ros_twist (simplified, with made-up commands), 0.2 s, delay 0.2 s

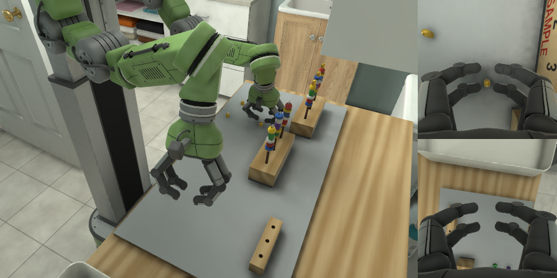R 513 -387 208, 6 -33 -94, -98 -18 0, 24, tips 18 -21 130, 18 20 131, -18 20 130, -18 -20 130. L 479 145 35, 0 30 -95, 100 0 0, 19, tips 18 17 131, 18 -17 131, -18 -17 130, -18 17 131. Base. Camera 713 -689 649, -36 68 -64, 88 47 0

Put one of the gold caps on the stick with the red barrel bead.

right_twist: {linear: {x: 0.000, y: 0.000, z: 0.000}, angular: {x: 0.00, y: 0.00, z: 0.00}}
right_gripper: {position: 0.024}
right_thumb: {thumb_x: 0.000, thumb_y: 0.000, thumb_z: 0.000}
right_index: {index_x: 0.000, index_y: 0.000, index_z: 0.000}
right_middle: {middle_x: 0.000, middle_y: 0.000, middle_z: 0.000}
right_ring: {ring_x: 0.000, ring_y: 0.000, ring_z: 0.000}
left_twist: {linear: {x: -0.001, y: 0.000, z: -0.031}, angular: {x: 0.00, y: 0.00, z: 0.00}}
left_gripper: {position: 0.018}
left_thumb: {thumb_x: 0.000, thumb_y: 0.000, thumb_z: 0.000}
left_index: {index_x: 0.000, index_y: 0.000, index_z: 0.000}
left_middle: {middle_x: 0.000, middle_y: 0.000, middle_z: 0.000}
left_ring: {ring_x: 0.000, ring_y: 0.000, ring_z: 0.000}
cmd_vel: {linear: {x: 0.000, y: 0.000}, angular: {z: 0.00}}
